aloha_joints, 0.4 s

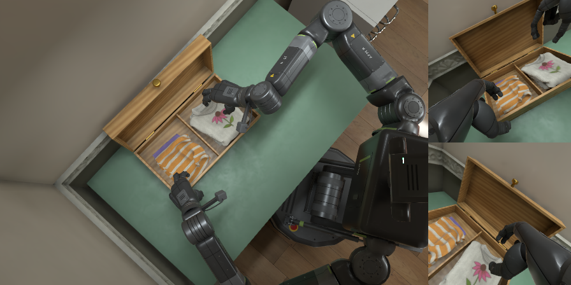R joints 106 39 -90 108 55 -80 88, 570 -119 967, 15 13 -98, 97 -22 12, 49, tips 15 15 124, 24 79 125, 6 79 125, -10 40 66, -22 39 59. L joints 79 42 -58 91 81 -70 17, 575 143 924, -13 -23 -97, -86 51 0, 55, tips 15 -12 124, 24 -82 125, 6 -82 125, -10 -40 66, -22 -39 59. Torso joints 212. Base. Camera 500 168 2115, 4 -15 -99, -96 -27 0
[1.373, 0.735, -1.012, 1.580, 1.409, -1.216, 0.291, 0.58, 0.015, -0.012, 0.124, 0.024, -0.082, 0.125, 0.006, -0.082, 0.125, -0.010, -0.040, 0.066, -0.022, -0.039, 0.059, 1.844, 0.675, -1.573, 1.889, 0.959, -1.388, 1.535, 0.51, 0.015, 0.015, 0.124, 0.024, 0.079, 0.125, 0.006, 0.079, 0.125, -0.010, 0.040, 0.066, -0.022, 0.039, 0.059, 0.212, 0.000, 0.000, 0.000]

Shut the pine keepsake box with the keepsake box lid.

[1.334, 0.877, -0.969, 1.747, 1.446, -1.230, 0.328, 0.62, 0.015, -0.010, 0.124, 0.024, -0.084, 0.125, 0.006, -0.084, 0.125, -0.010, -0.040, 0.066, -0.022, -0.039, 0.059, 1.907, 0.651, -1.568, 1.872, 0.985, -1.367, 1.321, 0.52, 0.015, 0.015, 0.124, 0.023, 0.079, 0.125, 0.006, 0.079, 0.125, -0.010, 0.041, 0.066, -0.021, 0.039, 0.060, 0.212, 0.000, 0.000, 0.000]
